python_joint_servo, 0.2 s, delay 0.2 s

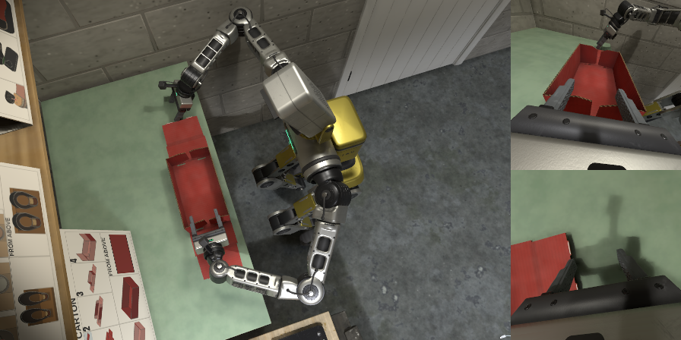R joints 82 80 -87 118 -112 66 43, 454 -353 33, 47 -1 -88, 0 -100 1, 75. L joints 52 55 -57 93 -38 59 -81, 457 117 88, 0 -97 -24, -100 0 -3, 76. Torso joints 308. Base. Camera 380 502 1464, -10 -33 -94, -95 31 -1
right.servo_j([1.438, 1.402, -1.514, 2.065, -1.954, 1.148, 0.745])
right.gripper.move(0.075)
left.servo_j([0.908, 0.958, -0.992, 1.628, -0.666, 1.038, -1.418])
left.gripper.move(0.076)
torso.move(0.308)
base.move(0.000, 0.000, 0.000)

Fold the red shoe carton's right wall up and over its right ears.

right.servo_j([1.514, 1.339, -1.438, 2.102, -1.884, 1.295, 0.796])
right.gripper.move(0.076)
left.servo_j([0.901, 0.954, -1.002, 1.620, -0.676, 1.041, -1.422])
left.gripper.move(0.077)
